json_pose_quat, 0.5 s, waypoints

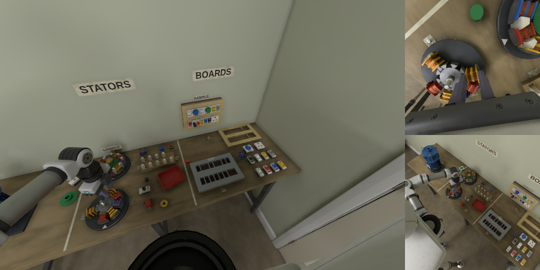R 637 261 61, 0 0 -100, 94 -35 0, 24. Base. Camera 249 -26 640, 69 -23 -68, -32 -95 0
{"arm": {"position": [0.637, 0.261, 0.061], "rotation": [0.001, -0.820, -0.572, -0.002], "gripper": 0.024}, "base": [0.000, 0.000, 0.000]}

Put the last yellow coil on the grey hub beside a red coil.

{"arm": {"position": [0.637, 0.260, 0.050], "rotation": [0.004, -0.821, -0.572, -0.001], "gripper": 0.034}}
